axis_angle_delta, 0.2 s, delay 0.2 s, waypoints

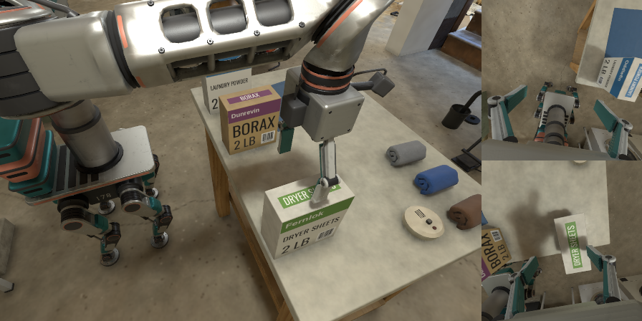R 524 -692 1014, 0 1 -100, 1 -100 -1, 111. L 492 45 1122, 0 0 -100, 0 -100 0, 144. Camera 313 -942 1380, 24 63 -74, 93 -36 -1

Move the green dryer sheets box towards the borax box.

right position: -0.3 -3.5 -0.1; rotation: -0.59 -0.02 -0.81 1.1
left position: 0.0 0.0 0.0
